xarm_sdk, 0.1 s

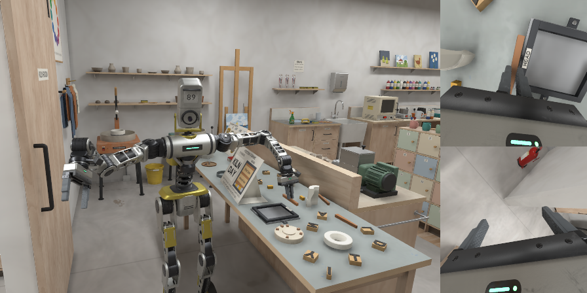R 556 -603 311, 58 -17 -80, 67 -46 59, 110. L 378 491 78, 26 6 -96, -10 -99 -9, 11. Base. Camera 1638 -600 745, -87 44 -23, 45 89 2
right.set_servo_cartesian([555.7, -603.2, 310.5, 143.6, -8.8, 61.6])
right.set_gripper_position(850)
left.set_servo_cartesian([378.4, 490.8, 77.8, -174.8, -14.7, -7.1])
left.set_gripper_position(87)
base.move(0.0, 0.0, 0.0)

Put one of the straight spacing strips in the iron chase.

right.set_servo_cartesian([555.7, -603.3, 310.5, 143.6, -8.8, 61.6])
left.set_servo_cartesian([396.4, 459.1, 71.9, -177.5, -14.9, -6.6])
left.set_gripper_position(0)
base.move(-0.2, 0.0, 0.0)
